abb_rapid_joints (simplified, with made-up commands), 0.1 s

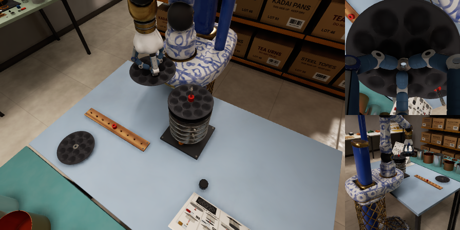R joints -19 -7 -8 128 -2 60 -100, 344 50 1095, -1 -1 -100, -37 93 0, 17, tips 0 -16 132, 16 9 133, -14 7 132. Torso joints 582. Base. Camera 721 378 1515, -48 -32 -82, -52 85 -3
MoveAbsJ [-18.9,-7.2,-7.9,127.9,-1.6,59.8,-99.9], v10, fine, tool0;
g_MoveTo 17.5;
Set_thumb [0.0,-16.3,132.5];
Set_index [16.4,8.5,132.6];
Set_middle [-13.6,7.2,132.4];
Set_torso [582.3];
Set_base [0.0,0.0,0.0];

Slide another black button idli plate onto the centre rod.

MoveAbsJ [-23.1,-6.6,-3.8,123.0,-0.1,64.0,-101.7], v300, fine, tool0;
g_MoveTo 2.8;
Set_thumb [0.0,-13.9,130.7];
Set_index [10.2,5.7,129.1];
Set_middle [-8.3,5.9,128.8];
Set_base [0.0,-0.2,0.0];
